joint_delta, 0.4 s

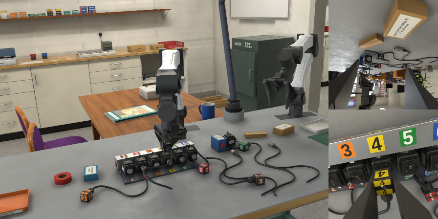R joints -16 35 68 79 91 -26, 417 -424 80, -3 -1 -100, -18 98 0, 27. L joints 47 -41 142 34 84 -14, 218 119 114, 41 -59 -70, 87 48 10, 75. Camera 1514 -615 551, -94 17 -29, 19 98 -6

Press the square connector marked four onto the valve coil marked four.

R500499511488503499490
